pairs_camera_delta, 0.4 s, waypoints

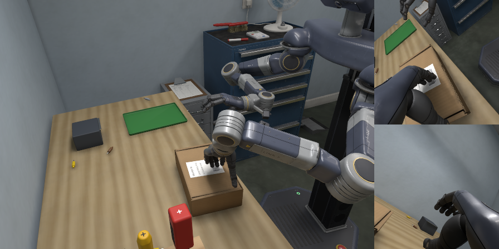R 91 -34 1041, -80 58 15, -56 -62 -55, 63, tips 15 8 124, 21 86 125, 4 86 125, -12 86 122, -27 88 109. L 122 146 817, 18 89 42, 24 38 -90, 96, tips 15 12 123, 21 -105 124, 4 -106 125, -13 -107 122, -28 -104 102. Base. Camera 1480, -6 -84 -54

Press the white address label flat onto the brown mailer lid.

R: position x=+1 y=+0 z=+0 grip=+1 thumb thumb_x=+0 thumb_y=-1 thumb_z=+0 index index_x=+0 index_y=+0 index_z=+0 middle middle_x=+0 middle_y=+0 middle_z=+0 ring ring_x=+0 ring_y=+0 ring_z=+0 | L: position x=-17 y=+2 z=-3 rotation rx=-0.2 ry=+0.0 rz=-0.1 thumb thumb_x=+0 thumb_y=+0 thumb_z=+0 index index_x=+0 index_y=-1 index_z=+0 middle middle_x=+0 middle_y=+0 middle_z=+0 ring ring_x=+0 ring_y=+0 ring_z=+0 little little_x=-1 little_y=-1 little_z=-1 | base forward=+0 left=+0 turn_left=+0.0
